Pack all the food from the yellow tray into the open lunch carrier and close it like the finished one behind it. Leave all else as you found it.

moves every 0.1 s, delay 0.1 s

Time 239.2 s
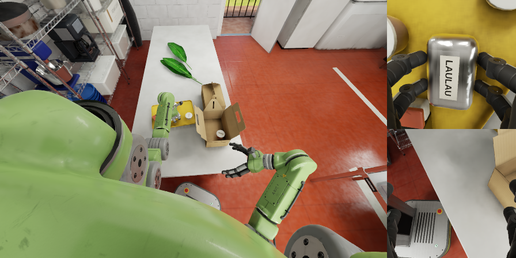C561 R547651289426564523536507593126t518426647i518574647m482574647r482426647e550632214 L467700384504597523553517417054t518535646i518465646m482465646r482535646e464630293

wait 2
L500490499
L500479500
L502468502
L506460502500501500500
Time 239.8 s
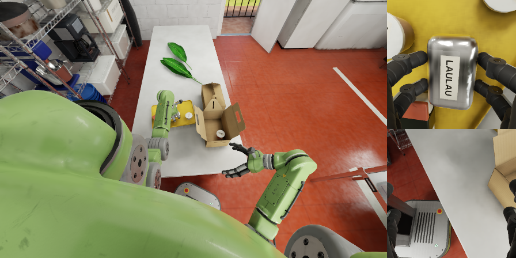C561 R547651289426564523536507593126t518426647i518574647m482574647r482426647e550632213 L467694384504597523553517417054t518535646i518465646m482466646r482535646e464630293

L512453505500503500500
L518449508500505500500
L521448510500505500500
L522448511500505500500
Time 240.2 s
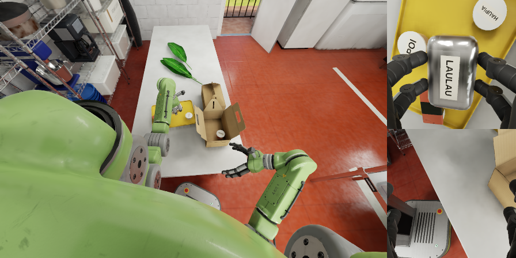C561 R547651289426564523536507593126t518426647i518574647m482574647r482426647e550632214 L473675387505597523549517415054t518535646i518465646m482466646r482535646e466624296

L523447510500506500500
L524449509500506500500
L529452506500506500500
L534457503500506500500
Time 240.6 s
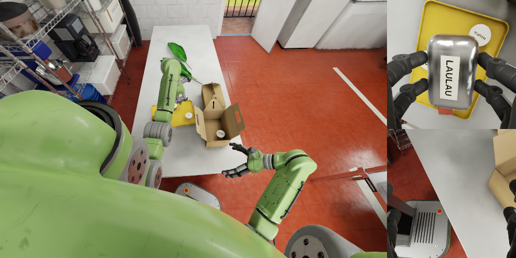C561 R547651289426564523536507593126t518426647i518574647m482574647r482426647e550632213 L481656391507597523543518411054t518535646i518465646m482466646r482535646e469615303

L541466499500507500500
L548475494500509500500
L551489488499509500500
L551500484500509499500
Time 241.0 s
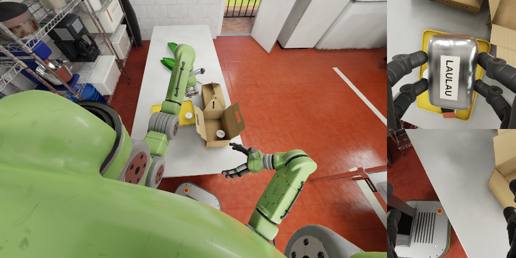C561 R547651289426564523536507593126t518426647i518574647m482574647r482426647e550632213 L501641391509597522531518407054t518535646i518465646m482466646r482535646e476606307

L548513479500509499500
L542523476500508500500
L534532474500507500500
L528536473500506499500
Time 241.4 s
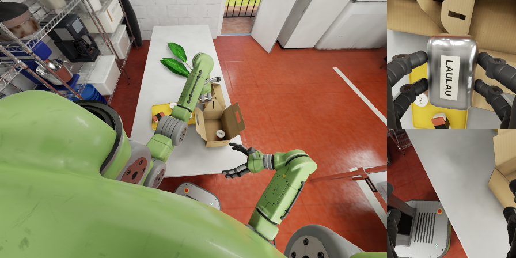C561 R546651289426564523536507593126t518426647i518574647m482574647r482426647e550632213 L521648382511597520520517404054t518535646i518465646m482466646r482535646e483608303

L523541472500506499500
L519541473500505499500
L514536477500504499500
L511527482500504500500
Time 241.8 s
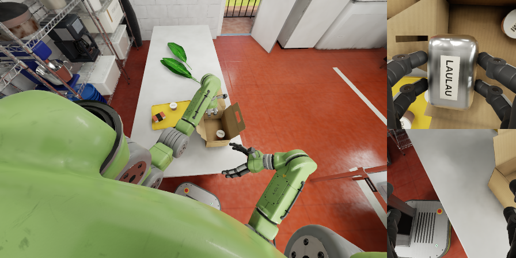C561 R546651289426564523536507593126t518426647i518574647m482574647r482426647e550632213 L531666371513597519512517402054t518535646i518465646m482466646r482535646e484617295

L506514490
L502504495
hold
hold
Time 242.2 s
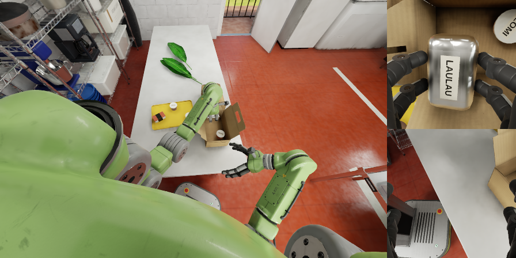C561 R546651289426564523536507593126t518426647i518574647m482574647r482426647e550632214 L533672368514597518509517402054t518535646i518465646m482466646r482535646e484620292

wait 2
L499498500
L498498500
hold
L499499499
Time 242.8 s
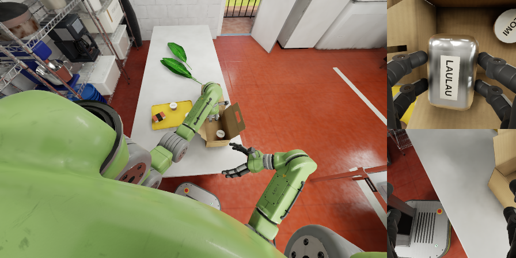C561 R546651289426564523536507593126t518426647i518574647m482574647r482426647e550632214 L533671368514597518509517402054t518535646i518465646m482466646r482535646e484620292

hold
hold
L499507499
L499517499501500499500
L499527499
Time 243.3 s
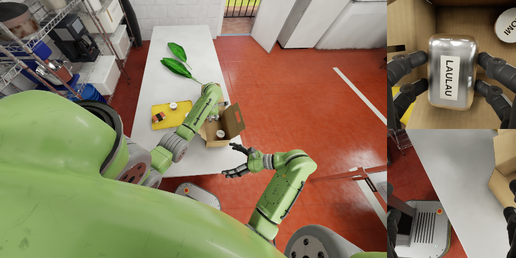C561 R546651289426564523536507593126t518426647i518574647m482574647r482426647e550632214 L533674368514597518509517402054t518535646i518465646m482466646r482535646e483621292

L499532499
L499535499
L499534500
L500529499
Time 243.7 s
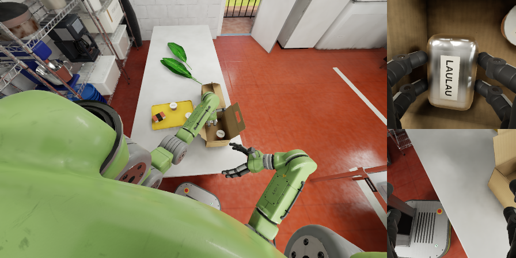C561 R546651289426564523536507593126t518426647i518574647m482574647r482426647e550632214 L533688368514597519510517402054t518535646i518465646m482466646r482535646e483625291

L500524499
L500518499
L499514499t500497499i500505499m500505499r500493499
L499507499t500499500i500502500m500502500r500498500
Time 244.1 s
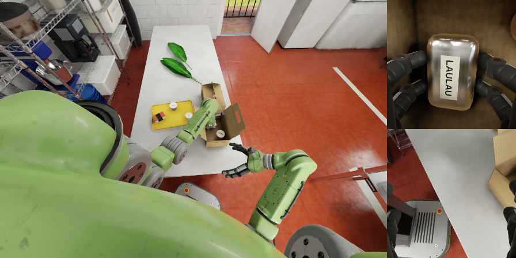C561 R546651289426564523536507593126t518426647i518574647m482574647r482426647e550632213 L533699368514597519509517402054t518535646i518465646m482466646r482535646e483627291

Lt500501500i500499500m500499500r500501500
L500499499t500501500i500499500m500499500r500501500
Lt500502500i500498500m500498500r500502500
Lt500502500i500498500m500498500r500502500
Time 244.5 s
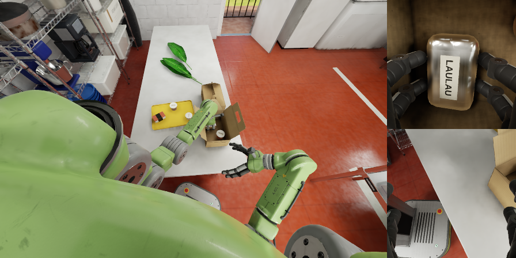C561 R546651289426564523536507593126t518426647i518574647m482574647r482426647e550632214 L533700368514597519509518402057t518537646i518464646m482464646r482537646e483627292

Lt500505500i500494500m500494500r500505500
Li500495500m500495500
hold
hold
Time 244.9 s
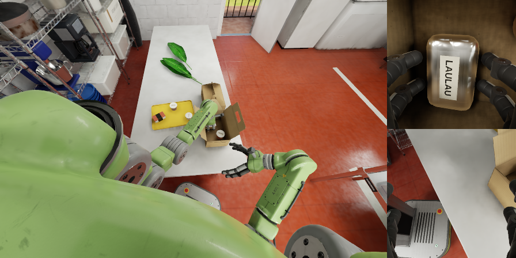C561 R546651289426564523536507593126t518426647i518574647m482574647r482426647e550632214 L533700368514597519510518402066t518541646i518459647m482459646r482541646e483627292

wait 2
L499491499
L499481499
L500466500
L499455500
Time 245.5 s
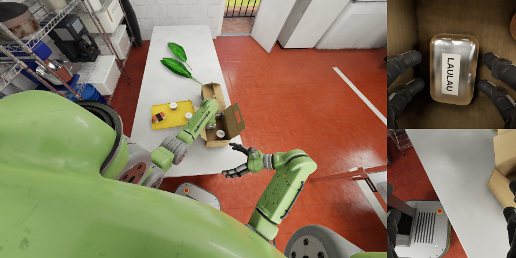C561 R546651289426564523536507593126t518426647i518574647m482574647r482426647e550632214 L533696368515597519510518402068t518542646i518458646m482458646r482542646e483627291

L498449504500498500500
L495450510501496499500
L490454521503491496500
L485461530505486494500
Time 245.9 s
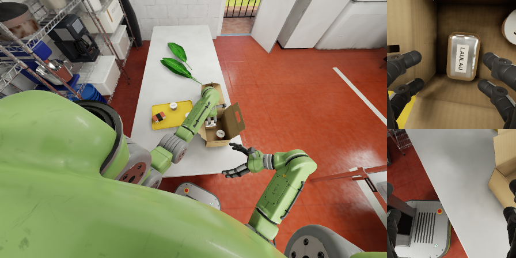C561 R546651289426564523536507593126t518426647i518574647m482574647r482426647e550632214 L532676371515597521512519403068t518542646i518458646m482458646r482542646e483622292

L481467535505483493500
L478470537506482493500
L475476533505482494500
L473483528503482495500
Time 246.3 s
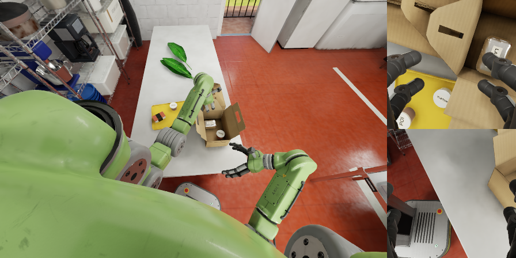C561 R546651289426564523536507593126t518426647i518574647m482574647r482426647e550632214 L524661385518593532537523410068t518542646i518458646m482458646r482542646e481617297

L473488523501482496500
L474492519499481496500e495497512
L473494518499481496500
L471498517498481496500
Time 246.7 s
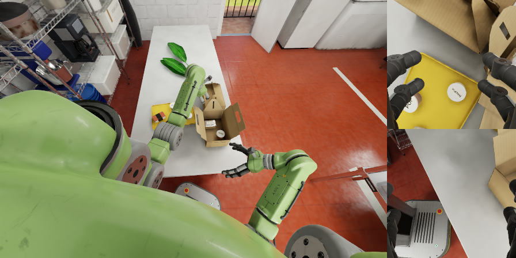C561 R547651289426564523536507593126t518426647i518574647m482574647r482426647e550632214 L513655396515592537561521424068t518542646i518458646m482458646r482542646e478615302

L470500516498481496500
L469501515499481496500
L469504512499481496500
L469507510498482496500
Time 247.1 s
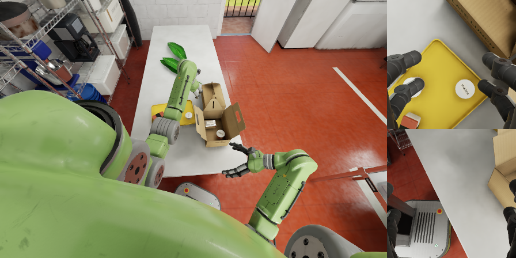C561 R546651289426564523536507593126t518426647i518574647m482574647r482426647e550631213 L500655404510592538581514444068t518542646i518458646m482458646r482542646e475612306

L467511509496482496500
L466514508495482497500
L465519505493483498500
L464524502491484499500
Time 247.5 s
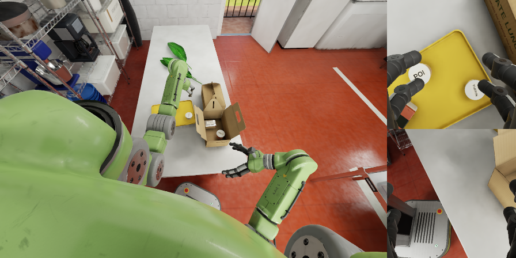C561 R547651289426564523536507593126t518426647i518574647m482574647r482426647e550632214 L486660408505593535594507467068t518542646i518458646m482458646r482542646e471611310

L463527499490484499500
L464530497490484499500
L469527496491486499500
L477520496494490499500
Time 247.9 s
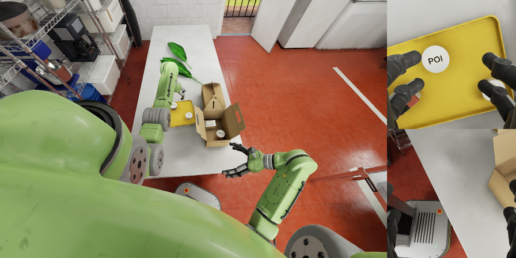C561 R547651289426564523536507593126t518426647i518574647m482574647r482426647e550632213 L472670408501597523599502487068t518542646i518458646m482458646r482542646e466608317

L487510497497494500500
L496503498499498500500
hold
hold
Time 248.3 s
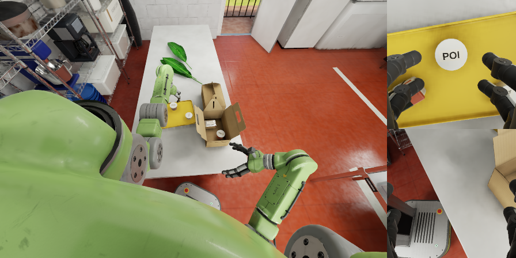C561 R547651289426564523536507593126t518426647i518574647m482574647r482426647e550631213 L464678407500599515600500500068t518542646i518458646m482458646r482542646e464607320

hold
hold
L501499499
hold
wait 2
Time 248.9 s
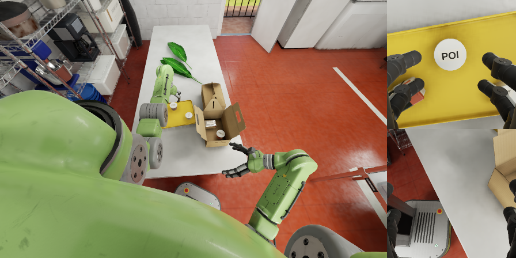C561 R547651289426564523536507593126t518426647i518574647m482574647r482426647e550631213 L464678407500599515600500500068t518542646i518458646m482458646r482542646e464607320

L500507499
L500516500
L500525501
L499529503t500499500i500501500m500501500r500499500
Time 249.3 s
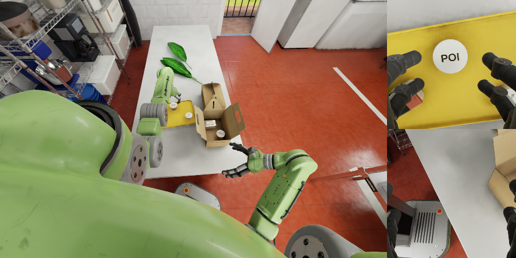C561 R547651289426564523536507593126t518426647i518574647m482574647r482426647e550631213 L464683407500599515600500500068t518542646i518458646m482458646r482542646e464608321

L499529501t500495500i500507500m500507500r500493500
L499525501t500498500i500502500m500502500r500498500
L500521500t500498500i500503500m500503500r500497500
L500517499i500501500m500500501r500500501
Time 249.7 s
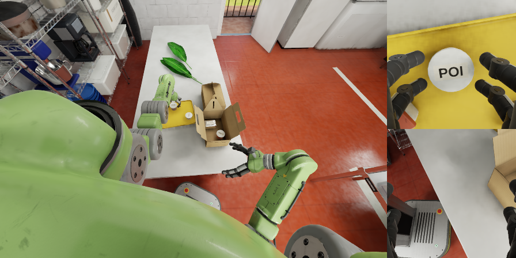C561 R547651289426564523536507593126t518426647i518574647m482574647r482426647e550631213 L463695408500599515600500500061t518539646i518462647m482462646r482538646e464609325

L500510498t500499500i500501500m500500501r500500501
Lm500499500r500501500
Lm500500499r500500499
Lt500497500i500503500m500503499r500497499
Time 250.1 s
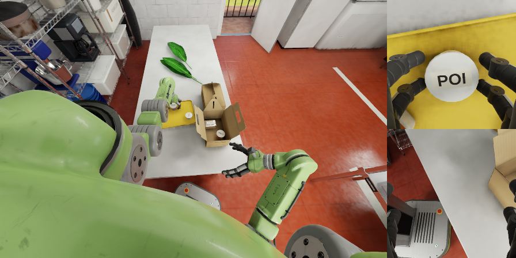C561 R547651289426564523536507593126t518426647i518574647m482574647r482426647e550631213 L463699408500599515600500500060t518538646i518462647m482462647r482538647e464609327

Lt500492500i500508500m500509500r500491500
Lt500488500i500512500m500512500r500488500
Lt500488500i500512500m500512500r500488500
Lt500499500i500502500m500502500r500498500
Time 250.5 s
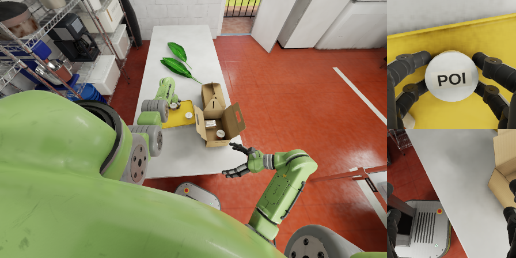C561 R547651289426564523536507593126t518426647i518574647m482574647r482426647e550631213 L463699408500599515600500500041t518528647i518471647m482471647r482529646e464609327

Lt500497498i500506498m500506498r500494498
Lt500494498i500509497m500510497r500491497
Lr500491498
hold
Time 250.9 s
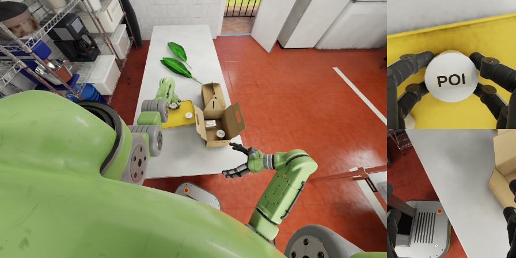C561 R547651289426564523536507593126t518426647i518574647m482574647r482426647e550631213 L463699408500599515600500500037t519526646i518474646m482473646r482527646e464609327

hold
L501489499
L501480499
L504470499501501500500
L509465500502503500500
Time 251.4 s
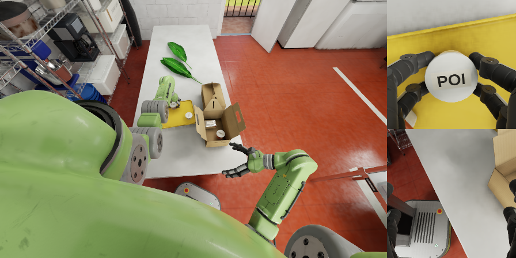C561 R547651289426564523536507593126t518426647i518574647m482574647r482426647e550631213 L463696408500599516600500500036t519526646i518474646m482473646r482527646e464609325

L521462502504507500500e509499490
L533463504505510500500e513500491
L539464505506512500500e515499493
L539464505506512500500e514497495
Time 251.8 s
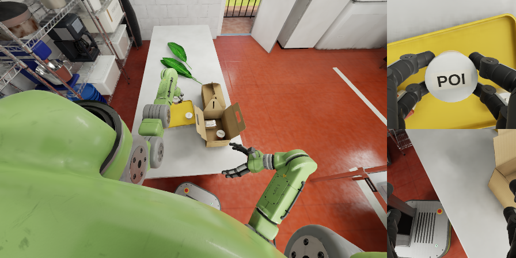C561 R547651289426564523536507593126t518426647i518574647m482574647r482426647e550632213 L472681410502598521600500491036t519526646i518474646m482473646r482527646e467609320

L539465503506512500500
L539465501506513500500
L540467494507514499500
L540470487507515499500
